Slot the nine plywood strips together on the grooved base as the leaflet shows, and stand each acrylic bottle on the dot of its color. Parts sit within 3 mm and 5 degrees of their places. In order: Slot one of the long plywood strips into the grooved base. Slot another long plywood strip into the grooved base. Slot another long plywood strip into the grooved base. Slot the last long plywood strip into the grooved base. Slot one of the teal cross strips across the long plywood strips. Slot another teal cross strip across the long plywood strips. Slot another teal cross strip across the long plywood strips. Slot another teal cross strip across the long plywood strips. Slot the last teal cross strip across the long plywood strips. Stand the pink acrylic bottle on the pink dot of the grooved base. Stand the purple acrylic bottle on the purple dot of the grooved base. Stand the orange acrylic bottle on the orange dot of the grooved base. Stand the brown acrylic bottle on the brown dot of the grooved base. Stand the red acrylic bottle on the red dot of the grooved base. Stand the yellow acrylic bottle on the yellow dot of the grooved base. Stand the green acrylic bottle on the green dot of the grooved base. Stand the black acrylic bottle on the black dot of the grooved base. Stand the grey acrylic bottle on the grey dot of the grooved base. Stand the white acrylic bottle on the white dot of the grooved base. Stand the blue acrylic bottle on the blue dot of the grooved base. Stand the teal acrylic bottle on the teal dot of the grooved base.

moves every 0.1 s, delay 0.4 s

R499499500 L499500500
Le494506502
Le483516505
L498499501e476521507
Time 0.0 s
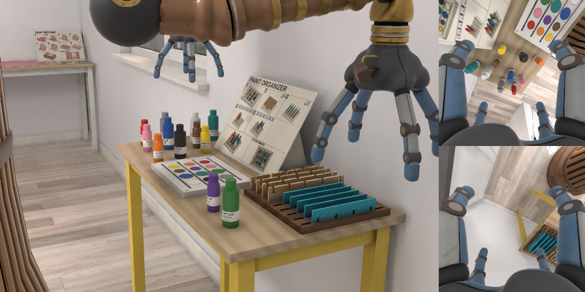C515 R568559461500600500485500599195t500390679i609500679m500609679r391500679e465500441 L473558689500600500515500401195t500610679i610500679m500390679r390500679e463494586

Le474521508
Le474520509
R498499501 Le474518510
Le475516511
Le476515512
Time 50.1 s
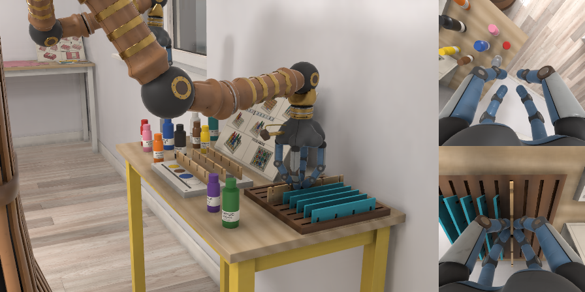C515 R553615577501600500534499594015t500482678i517501677m501517677r483499677e472543510 L435565735491599495405489469037t500528679i528500679m500472679r472500679e351522695

R497481500500501500500i488497493m498488493r511502493e505498498
R486479505500507499500r510503494e497502500
R473482512500513499500m497489494r510504494
R461485519499518499500t500507496
R455486522499522499500
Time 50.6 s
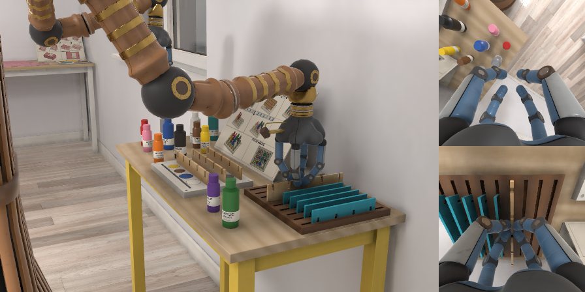C515 R553613577501600501535499594008t500486676i514502675m502514675r488498675e472543509 L435565735490599495405489469037t500528679i528500679m500472679r472500679e351522695

R452488523500524498500
R452488522500524498500i489496493r510505494
R452489522500524499500
R452490522501524499500
R451493522501523499500i489495494m496489494
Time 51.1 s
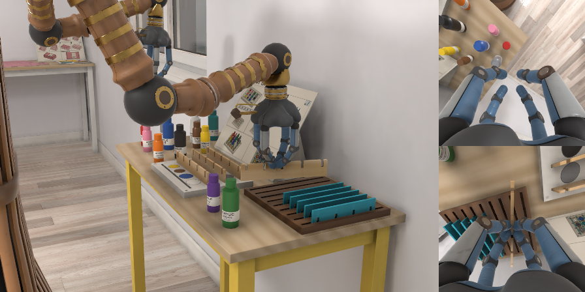C515 R536603586503600499562498579008t500486676i514502675m502514675r488498675e463547511 L435565735491599495405489469037t500528679i528500679m500472679r472500679e351522695

R451495522501523499500
R451497522501523499500
R451499522501523499500i489494493m496489493r510506494
R452501522501523498500
R451503522501523498500
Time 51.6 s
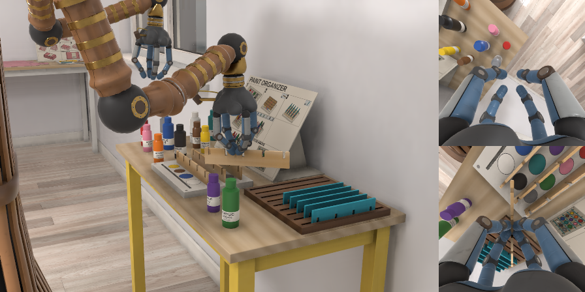C515 R509598599506600499590495543008t500486676i514501675m501514675r488498675e448552516 L435565735491599495405489469037t500528679i528500679m500472679r472500679e351522695

R452506522502523498500
R453509522502522498500t501508496r510507494
R456514522502521498500
R461518520502519498500
R473519513502513499500t501508495i489493493m495489493r510508494
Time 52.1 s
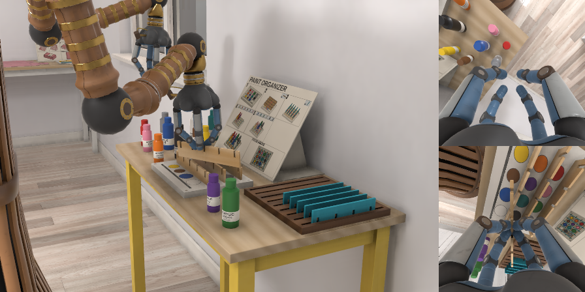C515 R483599612509600497600491500008t500486676i513501675m501513675r488498675e439554520 L435565735490599495405489469037t500528679i528500679m500472679r472500679e351522695

R487516506502506500500
R496509501
hold
R500500498
hold
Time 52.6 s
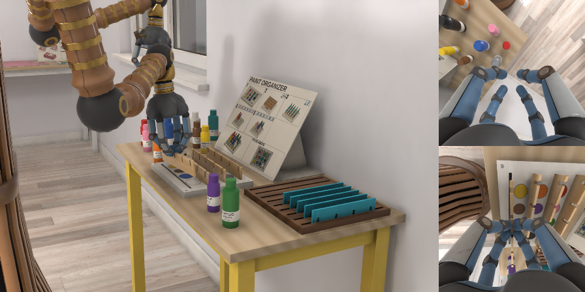C515 R463608623511599496594488468008t500486676i514501675m501514675r488499675e435554524 L435565735491599495405489469037t500528679i528500679m500472679r472500679e351522695

Rt501508496i489492494r510509494
hold
R499501499499501500500
R499505499498502500500t501508495i489491493m494488493
R499506500
R499504501
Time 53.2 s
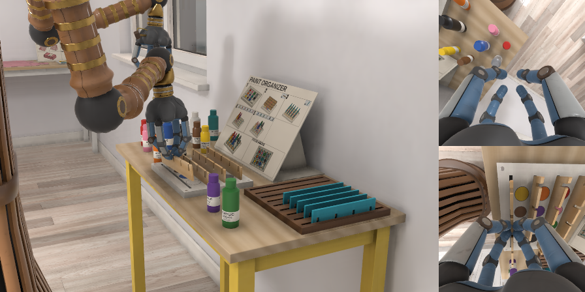C515 R463610623510599497594489467008t500486676i513501675m501514675r488499675e434554524 L435565735491599495405489469037t500528679i528500679m500472679r472500679e351522695

R497501501
R496500501
R497500502500500501500e509498505
R498500502499501503500t501508495i489490493m493488493r510510494
R500501501499501504500
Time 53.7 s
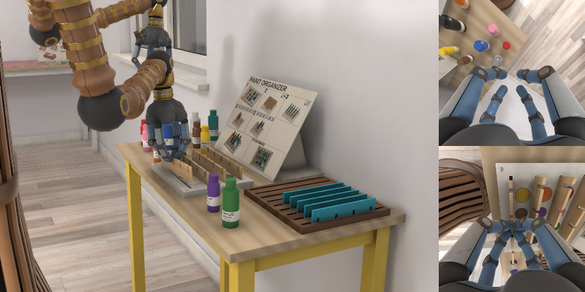C515 R463612623510599495593489466008t500486676i513501675m501514675r488499675e435554525 L435565735491599495405489469037t500528679i528500679m500472679r472500679e351522695

R502503501500500506500t501508495
R503504499501500506500t501508495
R502504498503500504500t501508495
R501503498504500502500t501508495
R500502497t501508495
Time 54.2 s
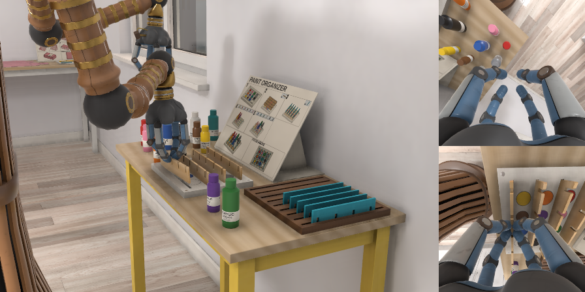C515 R462613625507600493593491465008t500486676i513501675m501514675r487499676e439553527 L435565735491599495405489469037t500528679i528500679m500472679r472500679e351522695

R500501498501500501500t501508495i489489493
Rt501508495
Rt501508495m493488493
Rt502508495
Rt502508495
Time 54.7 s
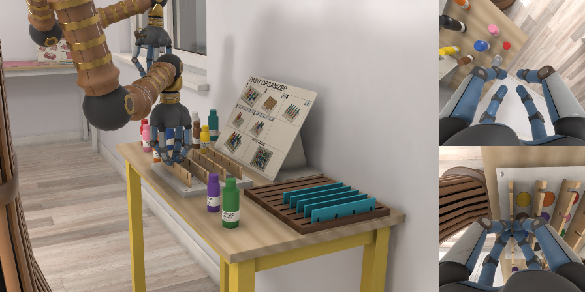C515 R463615625500600497594499465008t500486676i513501675m501514675r487499676e438554525 L435565735491599495405489469037t500528679i528500679m500472679r472500679e351522695

Rt501504498i494496497m496494497r505504497
R499500499t500501500i499500500m500499500r501500500
Rt500499500i501500500m500501500r499500500
R499499499t500498500i502499500m500501500r498500500
R500498499
R500495499
R500490498m499500499
R499483498t500501499i499499499r501501499
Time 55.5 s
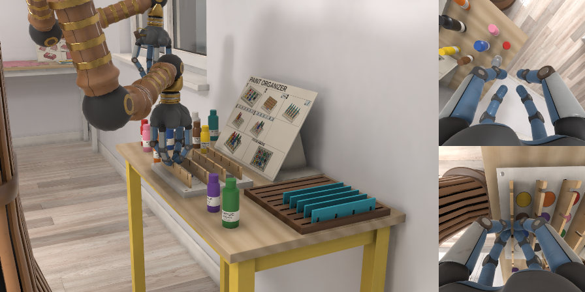C515 R463615625500600497594499465011t500485677i515502676m502516676r486499676e438554525 L435565735491599495405489469037t500528679i528500679m500472679r472500679e351522695

R505481496500497500500r501501500
R515484491500493500500
R528489485500488500500m499500500r501501500
R538494479500483500500r501502499
R548497476500481500500t500504498i499500500m500499500r501505499
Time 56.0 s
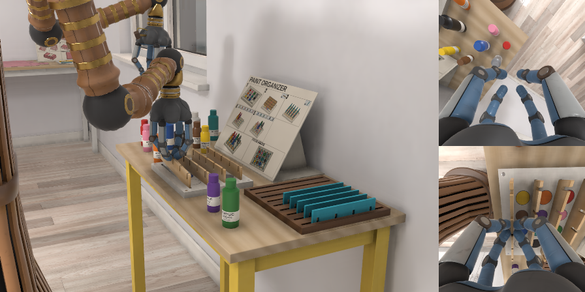C515 R463610624500600497594499466013t500484676i516501676m502516676r485499676e438554525 L435565735491599495405489469037t500528679i528500679m500472679r472500679e351522695

R556498474500480499500t500512495r502514499
R560500474500480499500t500522490
R552502475500479500500t500510496i501500501m500501501r498502501
R547499475500479499500t500497502i504500502m499503502r495499502
R543499475500480499500t500493504i505499503m499505503r494499503
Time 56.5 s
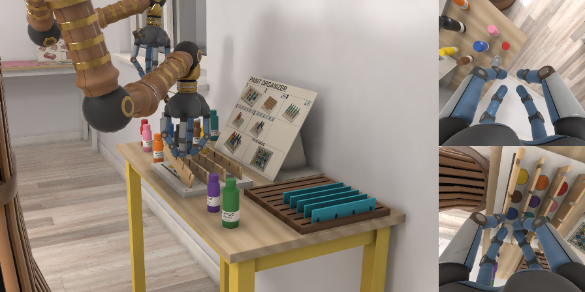C515 R479605615499600498600501494029t500467683i515501675m501516675r484496676e440554522 L434565735491599495405490469037t500528679i528500679m500472679r472500679e351522695

R542499475500480499500t500493503i505499502e521494493
R544500475500479499500i503499502r497500502e524493492
R546501475500479500500t500498501i502500501m500502501
R547502476500480500500
R547502476501480500500
